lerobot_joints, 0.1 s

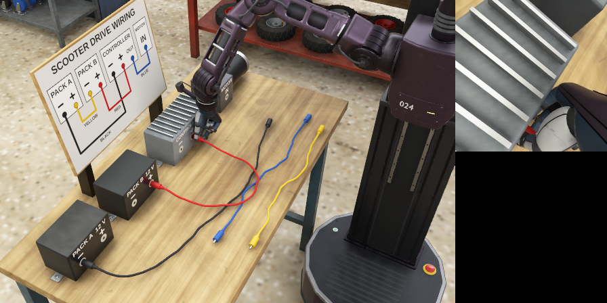R joints -19 113 -37 92 -61 38 -15, 300 -562 44, 57 -5 -82, -82 -2 -57, 10, tips 13 28 104, 19 51 105, 2 50 105, -9 36 47, -18 35 43. Torso joints 661. Base. Camera 1261 106 1072, -63 -37 -68, -50 86 0
{"j1.pos": -18.9, "j2.pos": 113.1, "j3.pos": -37.1, "j4.pos": 91.5, "j5.pos": -61.0, "j6.pos": 38.3, "j7.pos": -14.8, "grip.pos": 12, "thumb_x.pos": 12.8, "thumb_y.pos": 28.0, "thumb_z.pos": 104.0, "index_x.pos": 18.6, "index_y.pos": 50.6, "index_z.pos": 105.0, "middle_x.pos": 2.0, "middle_y.pos": 49.8, "middle_z.pos": 104.9, "ring_x.pos": -8.5, "ring_y.pos": 35.8, "ring_z.pos": 46.7, "little_x.pos": -18.4, "little_y.pos": 35.2, "little_z.pos": 42.6, "t1.pos": 660.7, "forward.pos": 0.0, "left.pos": 0.0, "turn_left.pos": 0.0}

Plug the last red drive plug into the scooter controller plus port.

{"j1.pos": -18.9, "j2.pos": 113.1, "j3.pos": -37.1, "j4.pos": 91.8, "j5.pos": -61.0, "j6.pos": 38.3, "j7.pos": -14.6, "grip.pos": 13, "thumb_x.pos": 11.9, "thumb_y.pos": 26.0, "thumb_z.pos": 104.0, "index_x.pos": 18.7, "index_y.pos": 52.6, "index_z.pos": 104.9, "middle_x.pos": 4.1, "middle_y.pos": 52.0, "middle_z.pos": 104.9, "ring_x.pos": -9.0, "ring_y.pos": 35.2, "ring_z.pos": 47.1, "little_x.pos": -18.1, "little_y.pos": 35.3, "little_z.pos": 42.5, "t1.pos": 660.7, "forward.pos": 0.1, "left.pos": 0.3, "turn_left.pos": 0.0}
